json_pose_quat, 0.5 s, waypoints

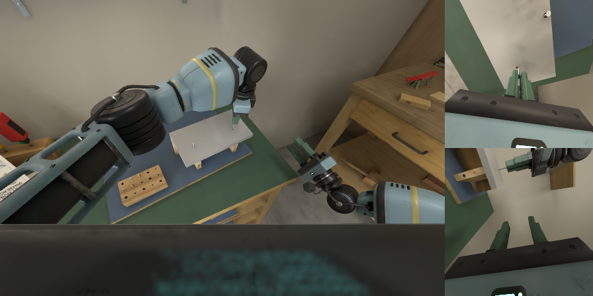R 471 -249 154, 84 51 19, -17 -9 98, 40. L 564 -48 187, 16 10 -98, 99 1 16, 6. Base. Head 0 50. Camera 97 0 583, 64 0 -77, 0 -100 0
{"right": {"position": [0.471, -0.249, 0.154], "rotation": [0.382, 0.309, 0.555, 0.671], "gripper": 0.040}, "left": {"position": [0.564, -0.048, 0.187], "rotation": [0.021, 0.698, 0.710, 0.091], "gripper": 0.006}, "base": [0.000, 0.000, 0.000], "head": [-0.001, 0.873]}

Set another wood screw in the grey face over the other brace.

{"right": {"position": [0.471, -0.249, 0.153]}, "left": {"position": [0.561, -0.048, 0.173], "gripper": 0.004}}
